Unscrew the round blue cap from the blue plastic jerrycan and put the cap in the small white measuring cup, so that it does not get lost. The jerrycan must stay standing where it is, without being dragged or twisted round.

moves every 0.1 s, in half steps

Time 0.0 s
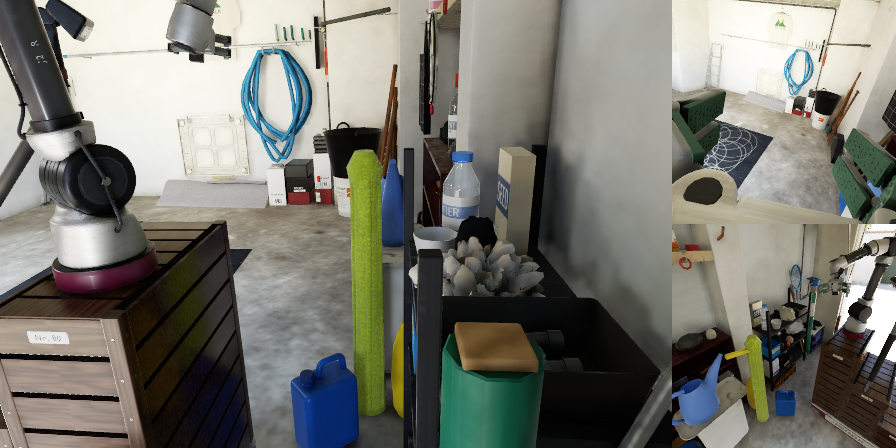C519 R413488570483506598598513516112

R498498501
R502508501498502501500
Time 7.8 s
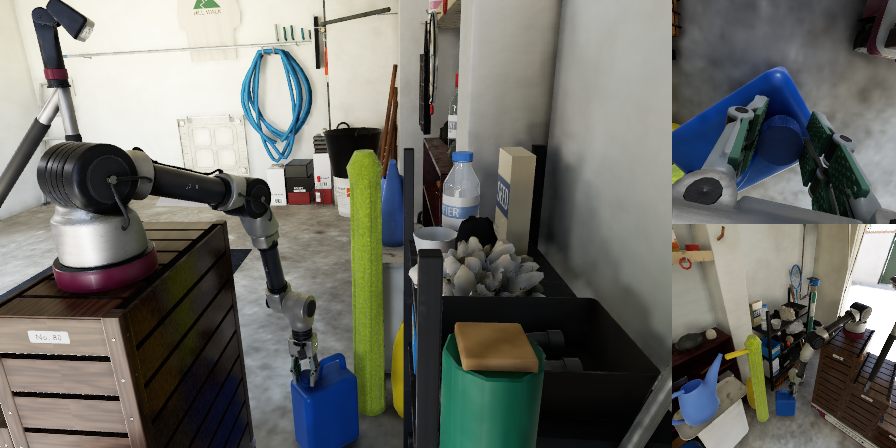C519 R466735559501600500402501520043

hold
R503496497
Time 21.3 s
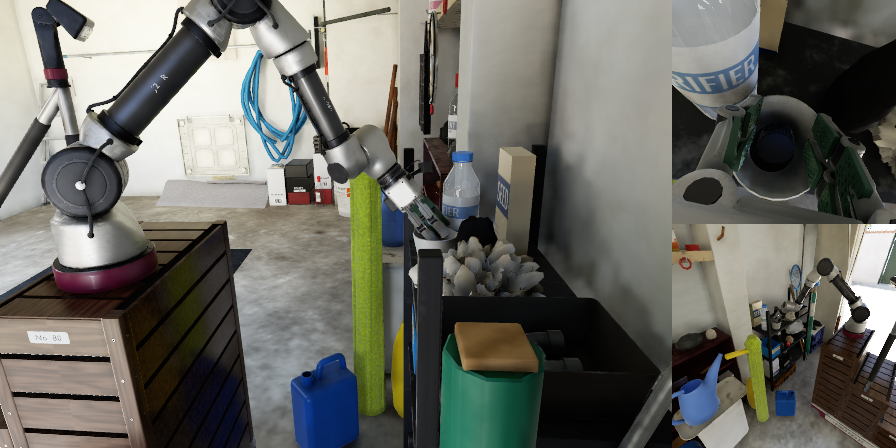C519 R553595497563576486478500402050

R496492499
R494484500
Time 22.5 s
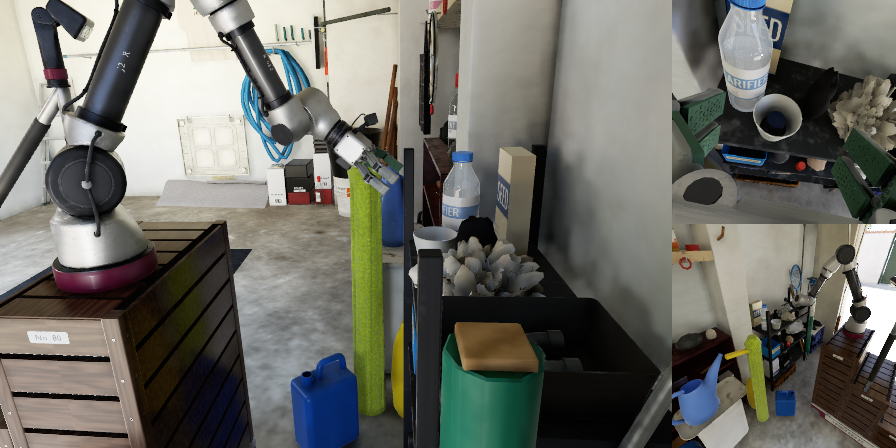C519 R528566502576563484479500402112

R484482504498500493500
R493490502
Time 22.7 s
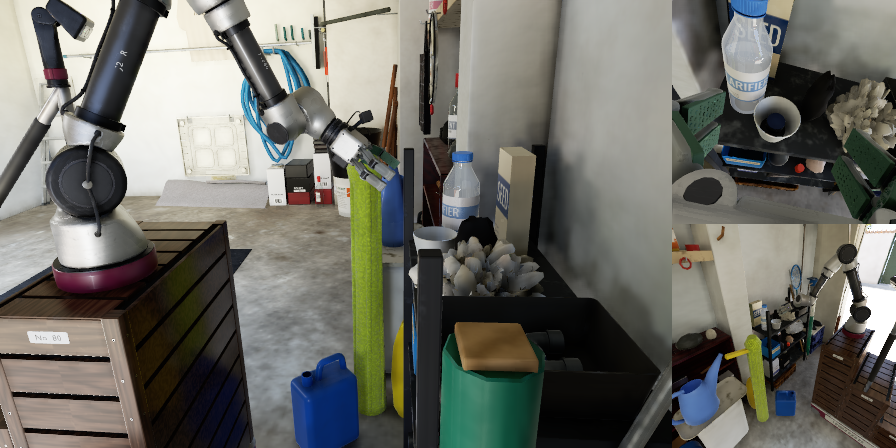C519 R527565502577562483479500402112

hold
hold
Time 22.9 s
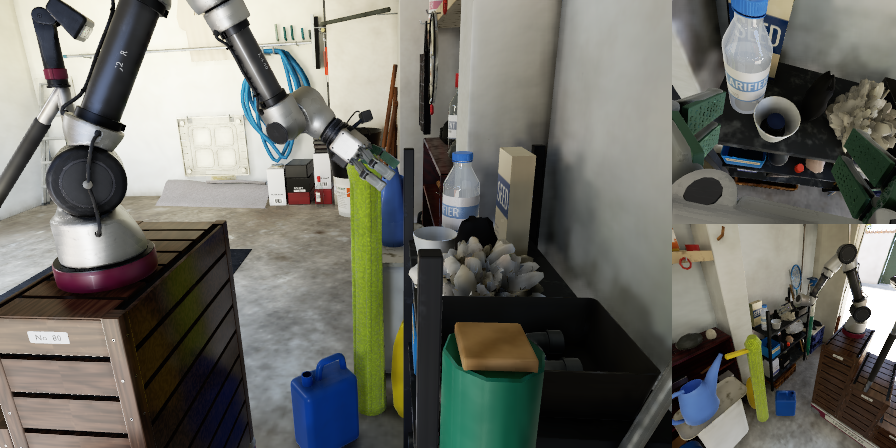C519 R527564502577562483479500402112

hold
hold
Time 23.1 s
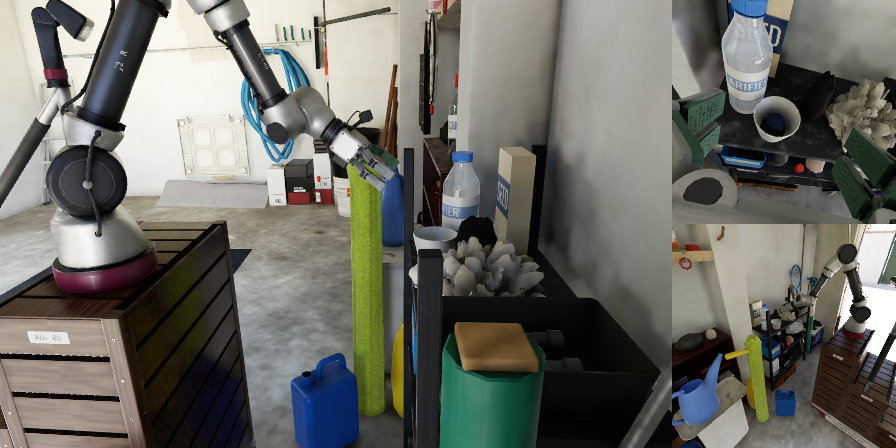C519 R527565502577562483479500402112

hold
hold
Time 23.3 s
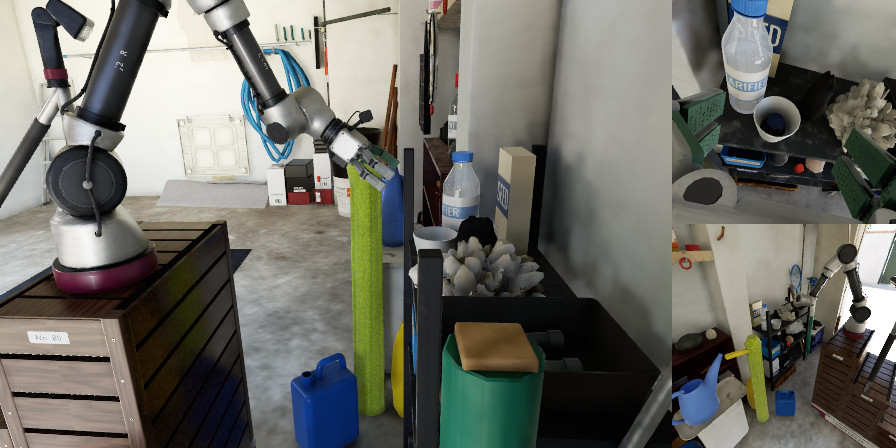C519 R527565502577562483479500402112

hold
hold
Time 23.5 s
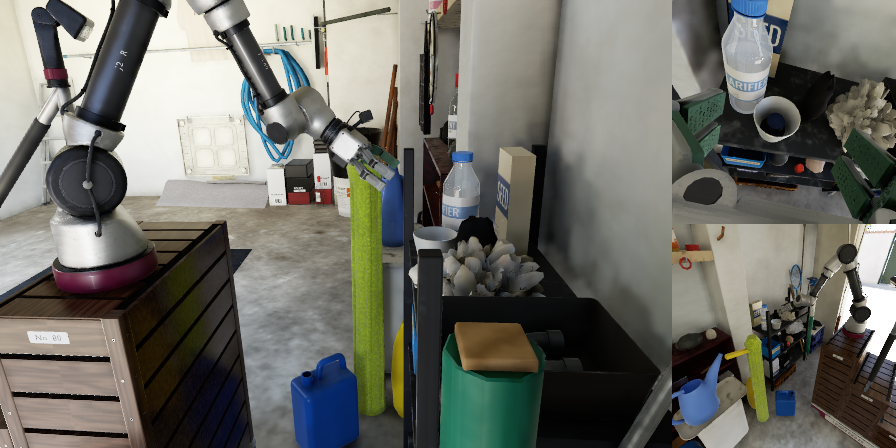C519 R527565502577562483479500402112

done
